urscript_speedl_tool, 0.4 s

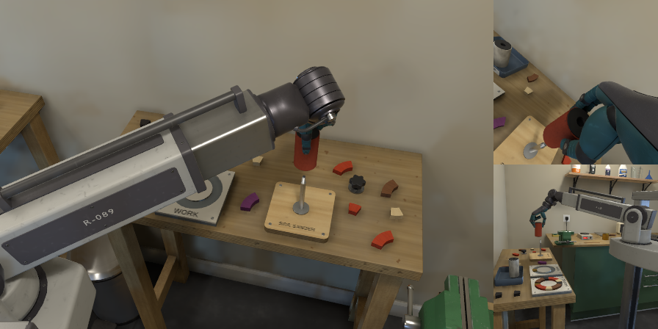R 112 652 713, 0 100 1, 19 -1 98, 38, tips 14 17 122, 24 71 123, 7 71 123, -8 29 64, -17 31 56. Base. Camera 883, -2 71 70, 100 2 0

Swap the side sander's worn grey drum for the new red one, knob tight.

speedl(in_tool([-0.004, -0.023, 0.039, 0.00, 0.00, 0.00]), a=5)
rq_move(189)
set_thumb([-0.002, -0.009, 0.006])
set_index([0.002, 0.008, 0.003])
set_middle([0.000, 0.005, 0.004])
set_ring([0.000, 0.000, 0.000])
set_little([0.000, 0.000, 0.000])
set_base([0.000, 0.000, 0.000])
